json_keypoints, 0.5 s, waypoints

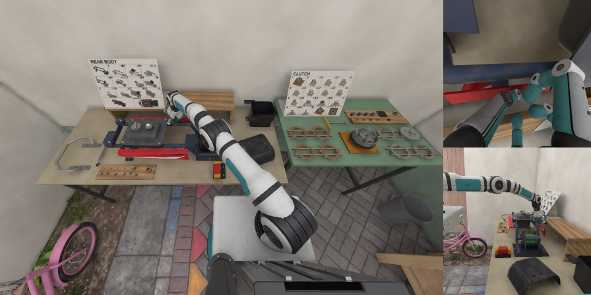R 741 503 149, 29 25 -92, 70 60 38, 25, tips 0 8 141, 26 -8 108, 15 22 108, -16 22 108, -26 -8 109. Base. Head 0 57. Camera 11 188 906, 54 0 -84, 0 -100 0
{"arm": {"points": [706.1, 473.3, 260.2, 725.3, 489.4, 140.7, 757.3, 516.5, 158.1], "thumb": [0.0, 8.2, 141.2], "index": [25.5, -8.2, 107.9], "middle": [15.3, 22.0, 108.4], "ring": [-16.0, 21.8, 108.4], "little": [-26.2, -8.4, 108.6]}, "base": [0.0, 0.0, 0.000], "head": [0.001, 0.996]}

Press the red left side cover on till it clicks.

{"arm": {"points": [704.9, 473.7, 247.8, 722.9, 488.6, 127.8, 756.1, 516.8, 145.5], "thumb": [0.0, -11.0, 151.7], "index": [25.4, -8.2, 108.0], "middle": [15.4, 22.1, 108.4], "ring": [-16.0, 21.2, 109.0], "little": [-26.1, -8.3, 108.7]}, "base": [0.3, 0.1, 0.000]}
